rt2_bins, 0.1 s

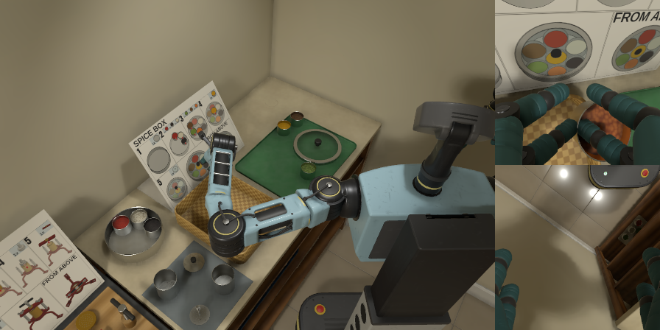R 333 -297 1079, 0 0 -100, 0 100 0, 112, tips 19 -66 131, 19 66 131, -19 66 131, -19 -66 131. L 383 557 967, 50 19 -85, 65 -73 21, 14, tips 19 15 131, 19 -15 131, -19 -7 129, -19 7 129. Base. Camera -553 445 1986, 67 0 -74, -1 -100 0

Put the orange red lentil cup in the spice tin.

0 128 128 128 128 128 128 0 128 128 128 128 128 128 128 128 128 128 128 128 115 140 128 127 128 125 222 128 128 128 128 128 128 128 128 128 128 128 128 128 128 128
